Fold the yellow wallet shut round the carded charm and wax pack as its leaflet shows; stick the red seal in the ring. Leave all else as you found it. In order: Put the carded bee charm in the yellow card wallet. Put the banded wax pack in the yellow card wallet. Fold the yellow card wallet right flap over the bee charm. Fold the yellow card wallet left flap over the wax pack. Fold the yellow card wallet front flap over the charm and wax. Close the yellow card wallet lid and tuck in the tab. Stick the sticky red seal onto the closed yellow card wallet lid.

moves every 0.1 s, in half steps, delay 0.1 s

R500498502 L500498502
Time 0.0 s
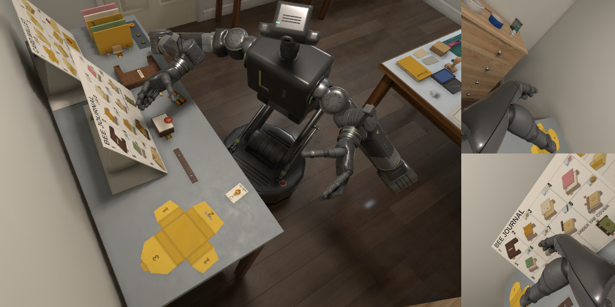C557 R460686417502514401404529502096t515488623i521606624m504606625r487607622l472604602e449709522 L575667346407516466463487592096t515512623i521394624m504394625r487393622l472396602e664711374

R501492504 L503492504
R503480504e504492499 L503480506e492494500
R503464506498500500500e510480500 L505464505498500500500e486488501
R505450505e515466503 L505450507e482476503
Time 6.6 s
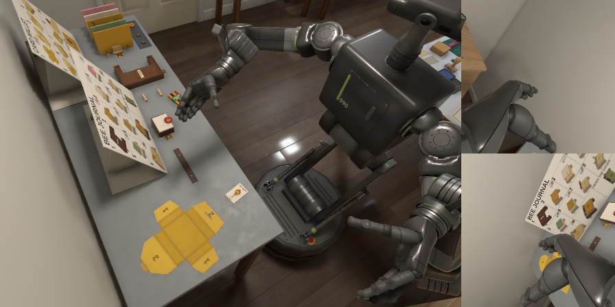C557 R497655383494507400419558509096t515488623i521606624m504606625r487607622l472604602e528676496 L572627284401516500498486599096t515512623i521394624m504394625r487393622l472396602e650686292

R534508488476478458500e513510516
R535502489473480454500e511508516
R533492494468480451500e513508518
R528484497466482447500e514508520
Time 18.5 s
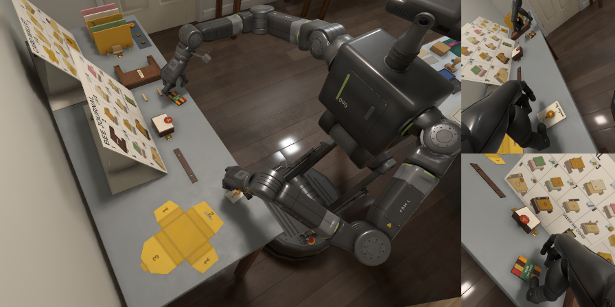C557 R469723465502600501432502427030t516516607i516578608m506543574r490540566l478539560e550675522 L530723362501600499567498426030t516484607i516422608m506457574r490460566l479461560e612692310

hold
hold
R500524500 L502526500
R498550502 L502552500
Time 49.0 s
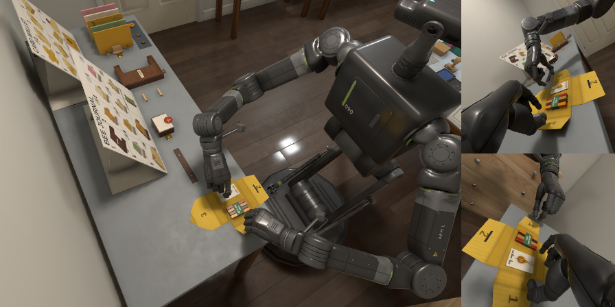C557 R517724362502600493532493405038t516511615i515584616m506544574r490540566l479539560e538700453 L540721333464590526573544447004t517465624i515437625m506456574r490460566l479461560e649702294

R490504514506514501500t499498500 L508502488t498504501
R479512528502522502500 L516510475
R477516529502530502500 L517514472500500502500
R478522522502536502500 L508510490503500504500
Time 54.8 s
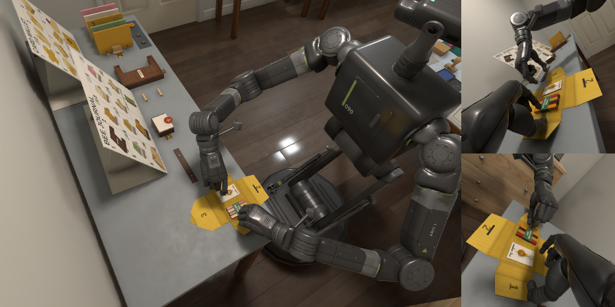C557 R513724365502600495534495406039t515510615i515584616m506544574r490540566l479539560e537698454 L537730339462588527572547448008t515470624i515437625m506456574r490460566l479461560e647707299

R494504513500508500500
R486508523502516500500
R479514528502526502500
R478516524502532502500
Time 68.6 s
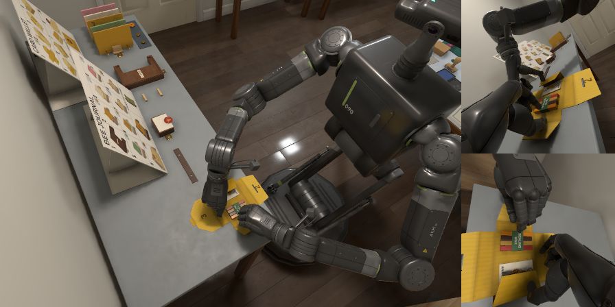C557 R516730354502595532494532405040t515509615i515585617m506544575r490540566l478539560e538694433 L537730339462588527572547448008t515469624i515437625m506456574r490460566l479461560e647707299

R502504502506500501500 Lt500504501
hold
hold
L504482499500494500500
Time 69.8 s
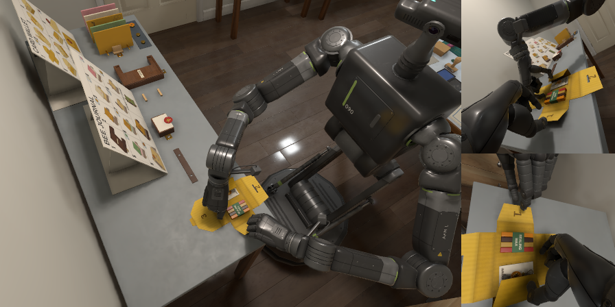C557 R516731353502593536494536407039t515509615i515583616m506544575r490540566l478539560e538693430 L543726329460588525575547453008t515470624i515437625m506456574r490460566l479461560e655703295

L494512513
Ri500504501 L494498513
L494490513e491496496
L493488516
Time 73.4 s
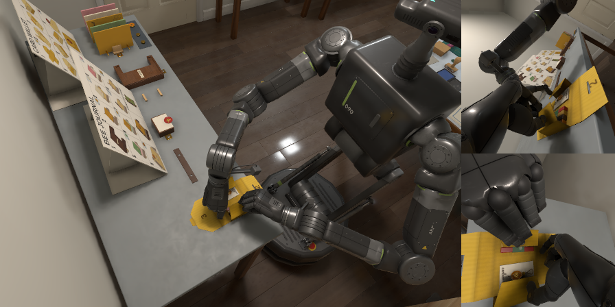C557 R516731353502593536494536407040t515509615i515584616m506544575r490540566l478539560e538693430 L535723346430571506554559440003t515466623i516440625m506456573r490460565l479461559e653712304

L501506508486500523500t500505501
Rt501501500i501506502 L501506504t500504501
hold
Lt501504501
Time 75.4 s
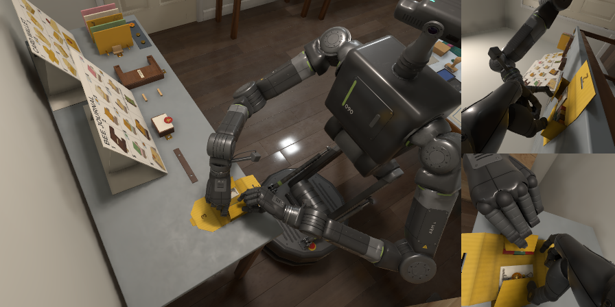C557 R518729353500599512505512401041t515509615i515587617m506544575r490540566l478539560e539699440 L534724348421561501546561435009t515471624i515437625m506456575r490460566l478461560e655713305

R511492504477468496500i500499500
R511494506483464497500
R509496506491466498500t500500499
R509498504502470500500
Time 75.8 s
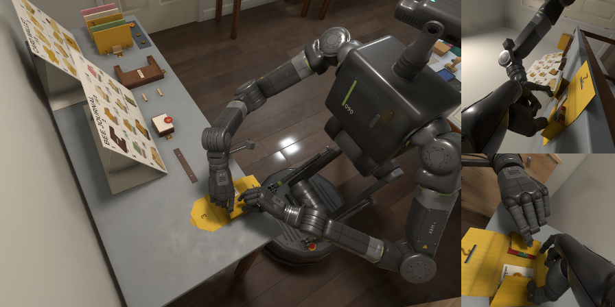C557 R520727353501600495529495404040t515509615i515585616m506544575r490540566l478539560e540701445 L534724348421561501546561435009t515470625i515437625m506456575r490460566l478461560e655713305

R508502500509478502500 Lt501501500
R506502501509486502500 Le495488487
Lt500501500e491476473
Rt501499501 Le490472467
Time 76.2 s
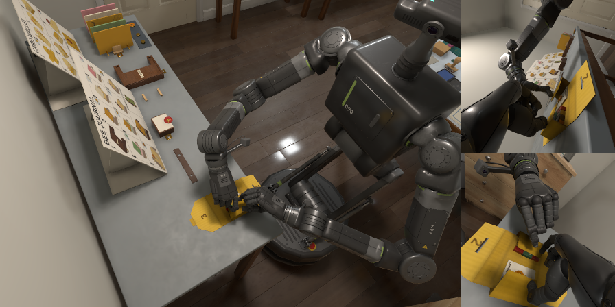C557 R521728353500600499542499409040t515509614i515585616m506544575r490540566l478539560e539699442 L534724348421561501546561435009t515470625i515437625m506456575r490460566l478461560e655713304

Le489474472
Le489476476
Le490478479
L500500502e491482483
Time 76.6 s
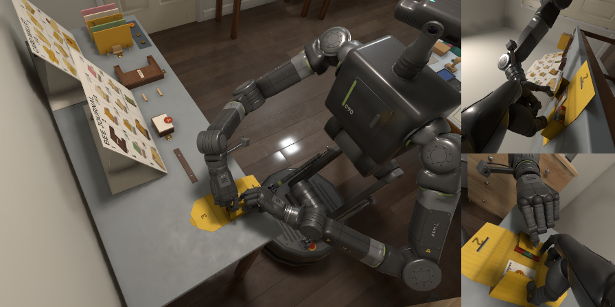C557 R521728354500600500542500409041t515509615i515585616m506544575r490540566l478539560e538699442 L534724348421561500546561435008t515470624i515437625m506456575r490460566l478461560e653707297

Le491482485
Rt500501500 Le491482485
Le491484485
Le491484485
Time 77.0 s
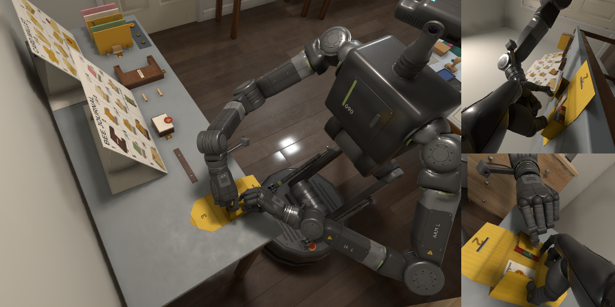C557 R521728354500600500542500409041t515509615i515585616m506544575r490540566l478539560e538699442 L534724348421561500546561435008t515470624i515437625m506456575r490460566l478461560e652704295

Le492484487
Le492482487
Le492482487
Lt501502501e489480486
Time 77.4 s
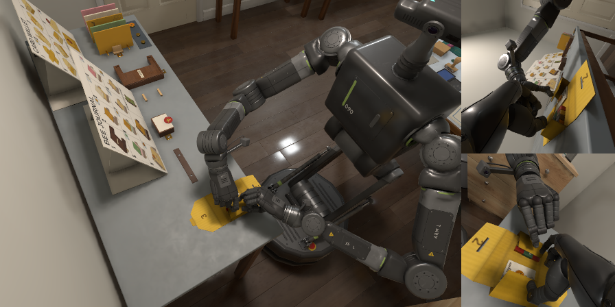C557 R521728353500600500542500409040t515509615i515585616m506544575r490540566l478539560e538699442 L534724348421561500546561435008t515470624i515437625m506456575r490460566l478461560e650701293

Rt499500500 Le489478484
L507494505502498502500e493480485
R500500500505500503500 L525480512509486502500e511494494
R500500502509500504500 L539470521515476503500
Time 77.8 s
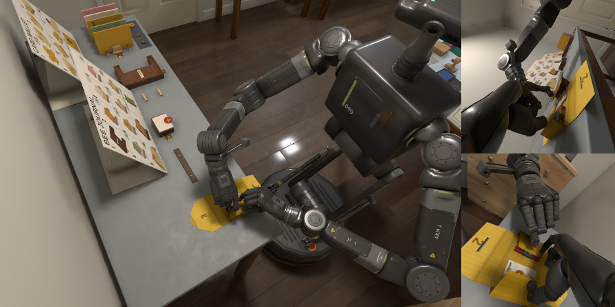C557 R521728354500600500542500409040t515510615i515585616m506544575r490540566l478539560e538699442 L535723348420560500547562436009t515470625i515437625m506456575r490460566l478461560e649696289

R502502502511500506500 L541476525519468505500t500500499
R502502502511500506500 L535492526520466507500t500499499
R500504502509500504500 L529502527520466507500
R500504502509500504500 L527504527521466506500
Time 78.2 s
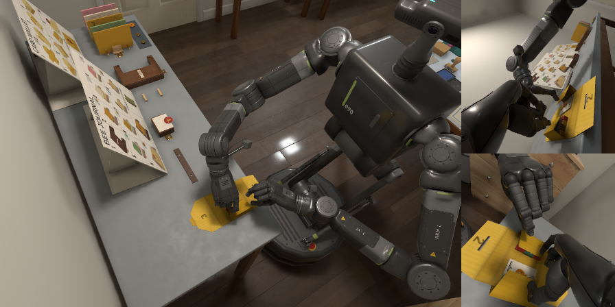C557 R521729354497600508542508410040t514510615i515584616m506544575r490540566l478539560e537697439 L542720352419558490556570456009t516470624i515437625m506456575r490460566l478461560e656706297

R500506502t501499500 L527504527521464506500
R500506502 L528506529521464506500e524560575
R500508502502500502500i500500501 L528508529520466507500
L526508528520466507500
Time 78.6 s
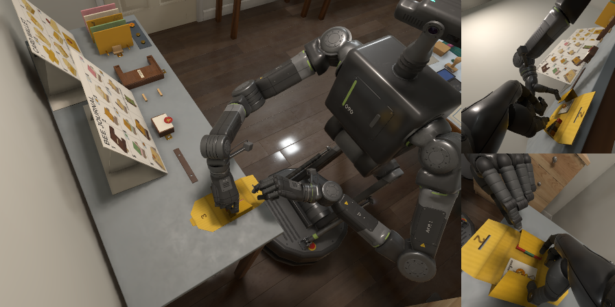C557 R521729354495599510542511410040t515509615i515584616m506544575r490540566l478539560e537697439 L547721356420557481560577478009t516470624i515437625m506456575r490460566l478461560e660715308

L525508526520464507500
R499508504i499502502 L523506526521464506500
L525508526521466506500
L525508526519466505500e508528584
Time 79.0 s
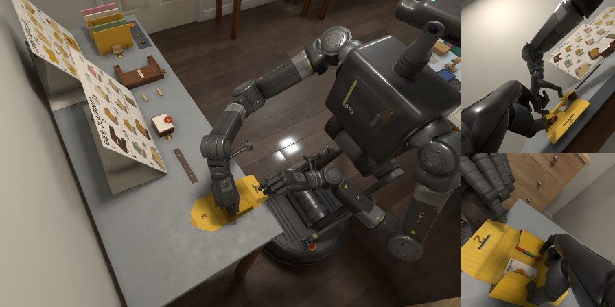C557 R521729354495599510542512410040t515509615i515583616m506544575r490540566l478539560e537696439 L553723361424557470558581507009t516470624i515437625m506456575r490460566l478461560e665726329

R498510502t500501500 L525508526519466505500e504524585
Ri500503501 L523506526521466504500e502520587
L523506526521466506500e494514576
Rt500500501 L520506523519468505500e482508554
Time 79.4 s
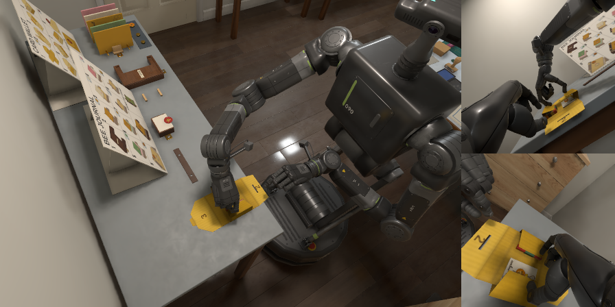C557 R521729354495599510542511410039t515509615i515583616m506544575r490540566l478539560e537697439 L559725366430560461551580531009t516470624i515437625m506456575r490460566l478461560e665730345

L513504514511480502500e480504526
Ri500503501 L503502504504492501500
L500500498
hold
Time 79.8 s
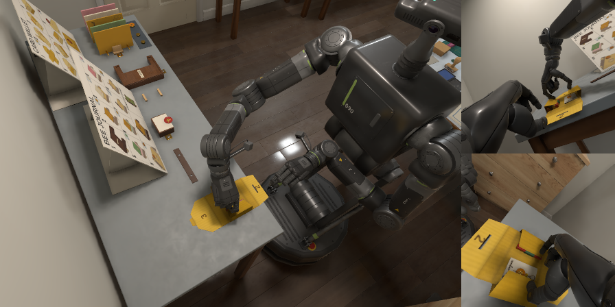C557 R521729354495599510542511410040t515509616i515584616m506544575r490540566l478539560e537696439 L561726369434561457545579542009t516470624i515437625m506456575r490460566l478461560e663731348

Rt500500499
hold
L498500498
Ri500504501 L497500496
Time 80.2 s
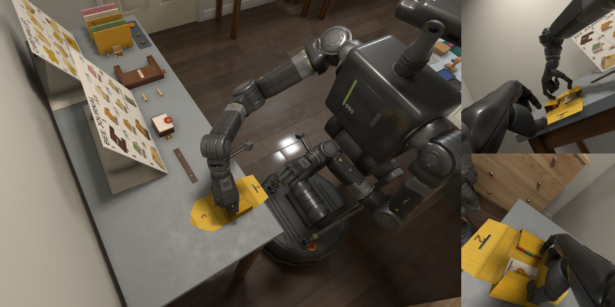C557 R521729354495599510542511410040t515509615i515584616m506544575r490540566l478539560e537696439 L561725369434561457545579542009t516470624i515437625m506456575r490460566l478461560e663731348

Rt499501500
hold
hold
L503526495497500505500
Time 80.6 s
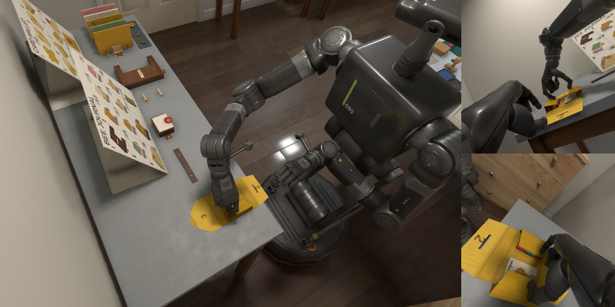C557 R521729354495599510542511410039t515510615i515584616m506544575r490540566l478539560e537696439 L561725368434561457545579542009t516470624i515437625m506456575r490460566l478461560e663731348

L507552495494498509500
L511570492492498512500
Rt500499500 L511568492490498512500
Ri500504502 L502564491490498512500
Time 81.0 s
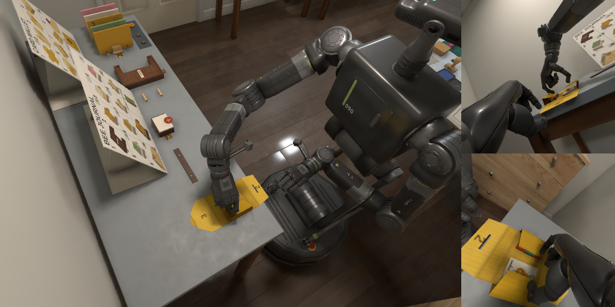C557 R521729354495599510542511410039t515510615i515584616m506544575r490540566l478539560e537696439 L562735367430555454539583539009t516470624i515437625m506456575r490460566l478461560e664730346

L490556490490498512500
L475536486494498509500
Rt501500500 L468512482
L477482486
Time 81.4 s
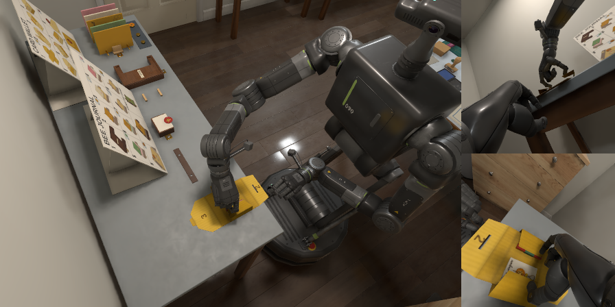C557 R521729354495599510542511410040t515509615i515584617m506544575r490540566l478539560e537696439 L560744365427546450532588534009t516470624i515437625m506456575r490460566l478461560e661730345

L490462492
Ri499504501 L495450495t499500500
L491448494
L484450489e488500488
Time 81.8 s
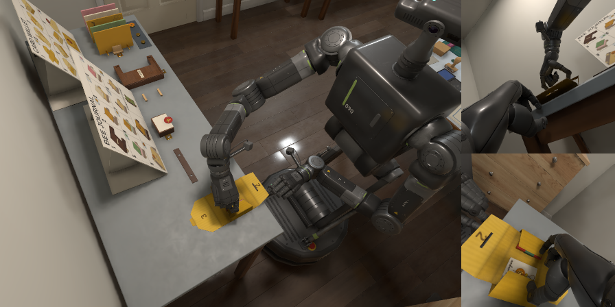C557 R521729354495599510542511410040t515509615i515584617m506544575r490540566l478539560e537696439 L557736363427547450533588535008t515470624i516437625m506456575r490460566l478461560e660730344

L479454486
L472460483
L468464480i499499501
L463474476
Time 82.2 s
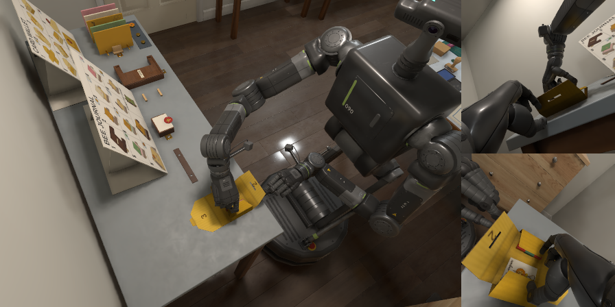C557 R521729354495599510542511410040t515509615i515584617m506544575r490540566l478539560e537697439 L553729360427547450533588535008t515470624i515437625m506456575r490460566l478461560e658730343

L463482474
Ri500505500 L463492476
L465496478
L470500481502502498500
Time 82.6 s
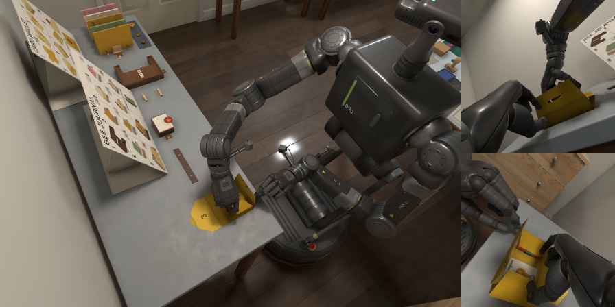C557 R521729354495599510542511410040t515509615i515584616m506544575r490540566l478539560e537697439 L546726356427547450533588535009t515470624i515437626m506456575r490460566l478461560e653730341

L477500484505502493500
L481498487513502481500
Rt499501501i499504502 L483496487522502474500
L486498488525504469500i499498500e487500508
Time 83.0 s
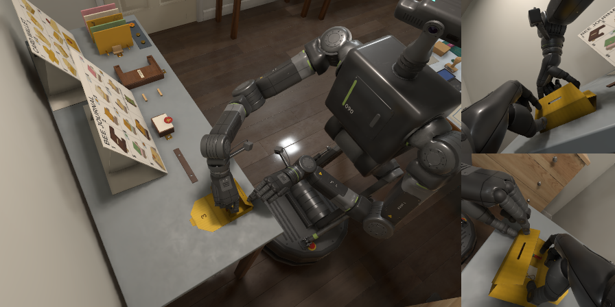C557 R521729354495599510542511410040t515509615i515585616m506544575r490540566l478539560e537697439 L541726353431555453540583539008t515470624i515438626m506456575r490460566l478461560e650730341

L488500490524504467500i499498500e481498508
L488502490524504465500e475498509
Ri500504501 L488502490526504465500e472498511
Rt500500499 L490504492526504467500e467498510
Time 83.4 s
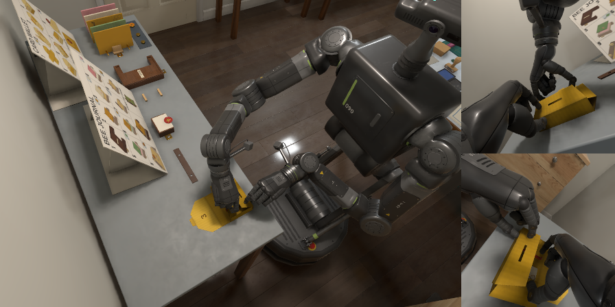C557 R521729354495599510542511410039t515510616i515585616m506544575r490540566l478539560e537696439 L540727352447579468560561552009t514470624i515437626m506456575r490460566l478461560e646730343

L490506492523502469500t501499500
L493504495515502481500
L497504496506500491500
hold
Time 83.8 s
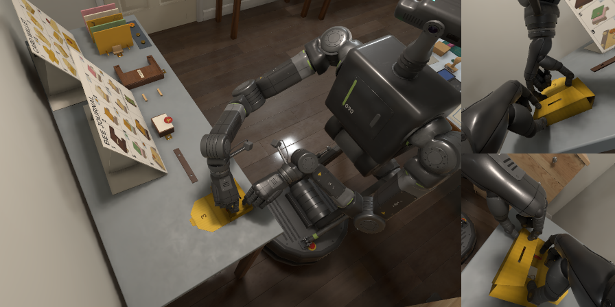C557 R521729354495599510542511410040t515510615i515585616m506544575r490540566l478539560e537697439 L539727352458588478568546557010t514471624i515436626m506456575r490460566l478461560e641729345

Ri500504501 Li500499499
Rt500499500 Li500500499
Rt501505493i501496493 L500502498t502498500
Ri501495493 L502502500
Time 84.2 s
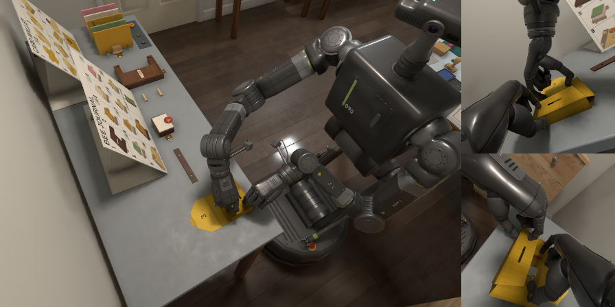C557 R521729354495599510542511410040t515509615i515585616m506544575r490540566l478539560e537697439 L539727352459588478568546557010t515471624i515435625m506456575r490460566l478461560e641729345

Rt501505493i501494493 Li500501500
Rt501504497i501495497 L504500501
R500482498500502500500t501505498i501495498 L504502501i500502500
R497456496500506500500t500507499i500494499m500500498r500500499l501501499 L504504501t500499500
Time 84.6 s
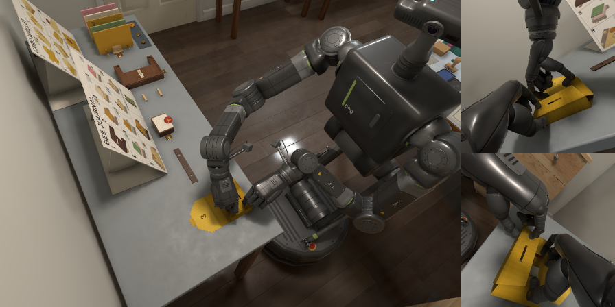C557 R521730354495599511541513410028t516517607i517576608m506544575r490540566l478539560e537697439 L540728352459588478568546557009t516469624i515435625m506456575r490460566l478461560e641730345

R486444490500514500500t501513497i502488496m500500497r500500497l501500497 Li500503500
R470458483498526500500t501514497i502488496m500500497l501500497
R459474475498536500500t500496500i499503501m500500501r500500501l500500501 Lt499500500
R456484472498540500500l500500502 Lt499501500i500504499
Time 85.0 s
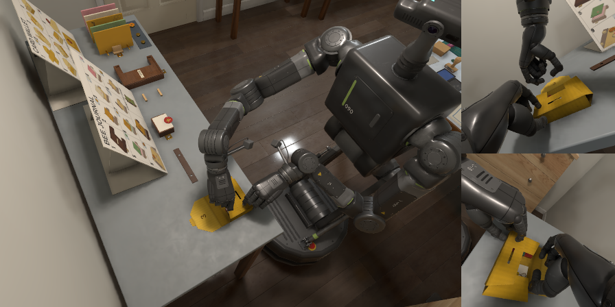C557 R517722352496599511530512405010t517530604i518565604m506544572r490540563l479539557e536693437 L540728352458588478568546557008t516469624i515435626m506456575r490460566l478461560e642730345

R456486472498540500500 Li500505499
R456488474498540500500m500500501
R457492476496540503500i500501500
R459498475496540503500 Li500505499
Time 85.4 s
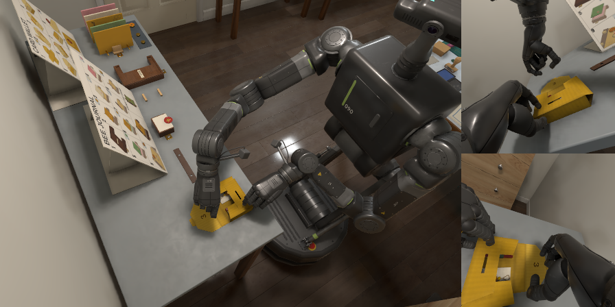C557 R508720346500599511503511401025t516519606i516574607m506544574r490540566l479539559e535691433 L540728352458588478568546557009t515470624i515435626m506456574r490460566l478461560e642730345

R463506476496540503500
R466514480498540500500
R468526484498542500500 Li501505499
R472534483496540501500 Li501506499
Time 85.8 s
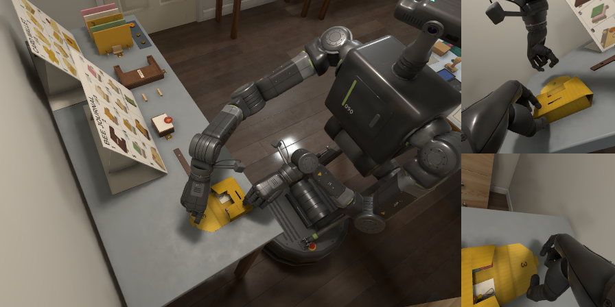C557 R500722342502600509476509403025t516519606i516574607m506544574r490540566l479539559e536690429 L540728352458588478568546557009t515470624i515436626m506456574r490460566l478461560e642730345

R477542484496540503500
R477544486498540502500
R482536489498532502500
R491520496 Li500506498
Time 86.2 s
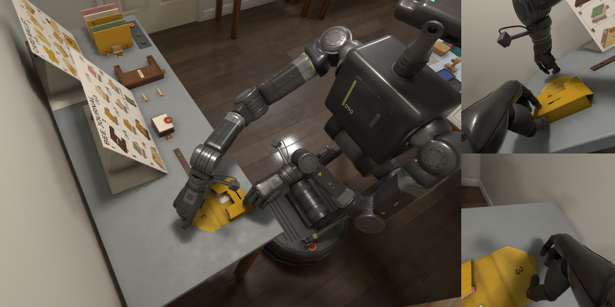C557 R495730338504600507450508414025t516519606i516574607m506544574r490540566l479539559e539692426 L540728352458588478568546557009t515470624i515436626m506456574r490460566l478461560e642730345

hold
L502504502
hold
hold
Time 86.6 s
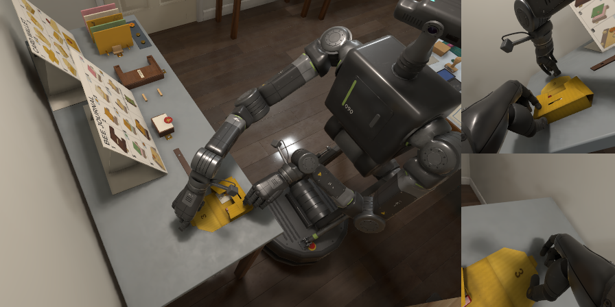C557 R495732338504600506447507416025t516519606i516574607m506544574r490540566l479539559e540693425 L540728352458588478568546557009t515470624i515437625m506456575r490460566l478461560e642730345

hold
Lt500499500
hold
hold
R502512500500502500500
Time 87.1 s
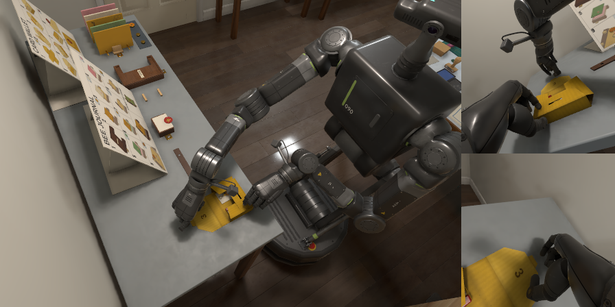C557 R495732338504600506447507416025t516519606i516574607m506544574r490540566l479539559e540693425 L540728352458588478568546557009t515470625i515437625m506456575r490460566l478461560e642730345

R502530502
R507532503 Li500505499
R511516506
R514502508
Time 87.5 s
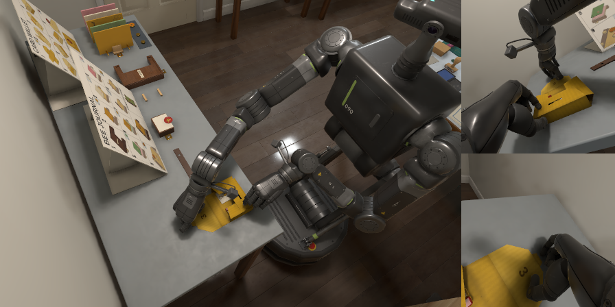C557 R495736338504600506446507416025t516519606i516574607m506544574r490540566l479539559e541695425 L540728352458588478568546557008t515470625i515437625m506456575r490460566l478461560e642730345

R514500510
R511498506i500500501
R507496505
R507494503 Lt500499499i500504498
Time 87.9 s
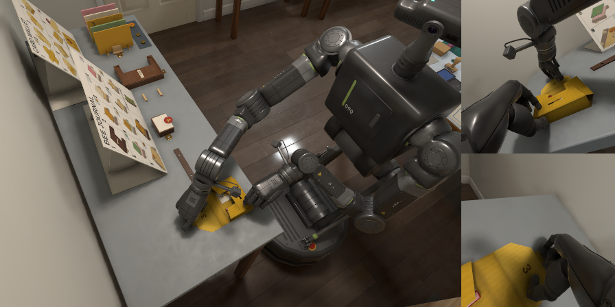C557 R497736339503600506446506416026t516519606i516577608m506544574r490540566l479539559e541696427 L540728352458588478568546557008t515470625i515437626m506456574r490460566l478461560e642730345

R505492503
R505492503i501496499
R507492503 Lt500498500
R509492502i501495499 Lt500497500
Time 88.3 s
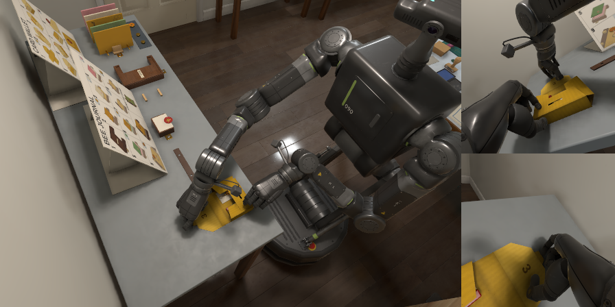C557 R497735340503600506446507416026t516519606i516577608m506544574r490540566l479539559e541696428 L540728352458588478568546557009t515471624i515438625m506456575r490460566l478461560e642730345

R509494504 Li500503500
R511496506i501494498
R513500506
R515504505i501493497 Lt501496500i500502500
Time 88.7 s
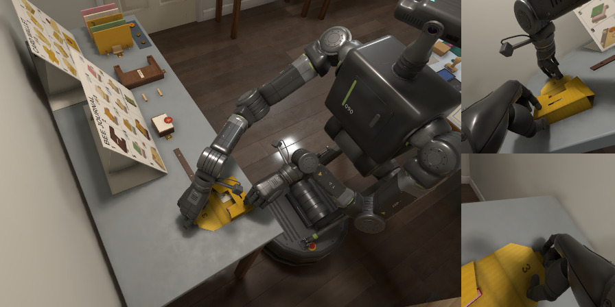C557 R499734341503600506446507416026t516519606i516577608m506544574r490540566l479539559e541697429 L540728352458588478568546557009t515471625i515438625m506456575r490460566l478461560e642730345

R513504506i501493497
R511508506i501495499 Li500501500
R507506505 Lt501496499
R501500504 Lt501496499
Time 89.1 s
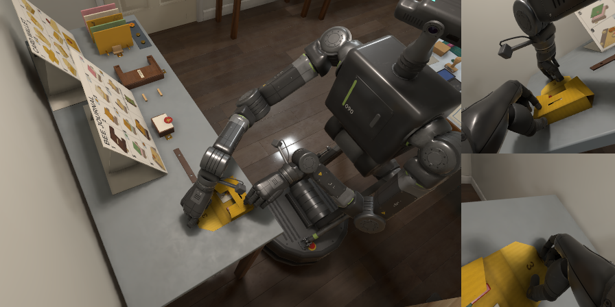C557 R501735341503600506446507416024t516519606i517571606m506544574r490540566l479539559e541698430 L540728352458588478568546557008t515470625i515438625m506456575r490460566l478461560e642730345

R493490503i500500501
R483488497i499501501
R478492492i499502501
R482504489i499503501
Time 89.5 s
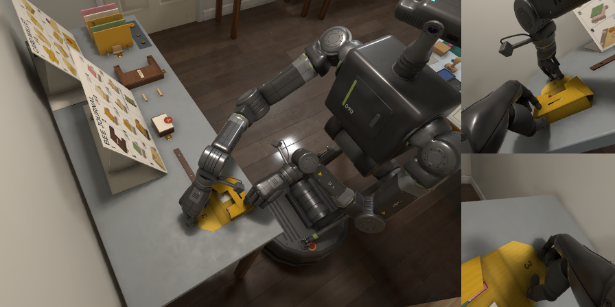C557 R498734341504600506446507416024t516519606i517571607m506544574r490540566l479539559e541697429 L540728352458588478568546557008t515470625i515437626m506456575r490460566l478461560e642730345

R491514494 Li500502499
R507516503i500502500
R518508511i500501500e501510518
R518498511e497506519 Lt501497499
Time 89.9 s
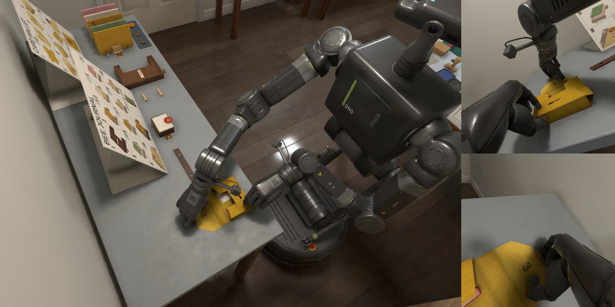C557 R498736341504600506446507416025t516519606i516574607m506544574r490540566l479539559e541697428 L540728352458588478568546557008t515469625i515436625m506456575r490460566l478461560e642730345

R512492508
R507486505
R507480503
R511476502
